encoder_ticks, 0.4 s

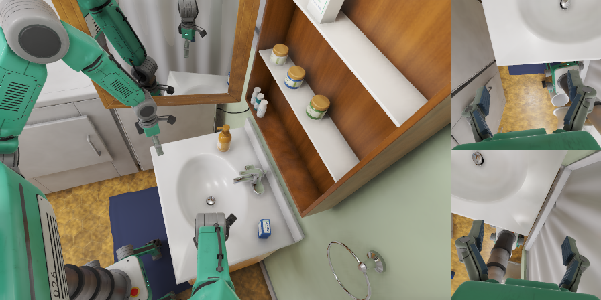R joints 126 8 38 105 -56 -44 66, 466 -106 212, 1 0 -100, -1 -100 0, 116. L joints 143 6 -5 119 -4 -22 -5, 436 341 221, 2 -1 -100, -1 -100 1, 116. Torso joints 393. Base. Camera 378 -240 1058, 30 44 -85, 89 -45 8
3479,2134,2483,3244,1415,1552,2799,116,3672,2119,1993,3402,2008,1797,1994,116,393,0,0,2048

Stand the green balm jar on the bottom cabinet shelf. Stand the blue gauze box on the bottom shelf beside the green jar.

3479,2073,2434,3215,1364,1612,2896,92,3755,2106,2052,3389,2020,1815,1996,78,393,0,0,2048
